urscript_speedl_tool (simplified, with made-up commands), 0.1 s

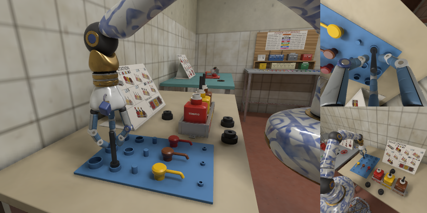R -131 217 419, 0 100 0, -95 0 30, 25, tips 0 -21 147, 18 10 147, -18 10 147. Base. Camera 314, 0 29 96, 100 2 0

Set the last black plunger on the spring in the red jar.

speedl(in_tool([0.000, 0.000, 0.000, 0.00, 0.00, 0.00]), a=5)
rq_move(218)
set_thumb([0.000, 0.037, 0.000])
set_index([-0.034, -0.019, 0.000])
set_middle([0.029, -0.020, 0.000])
set_base([0.000, 0.000, 0.00])
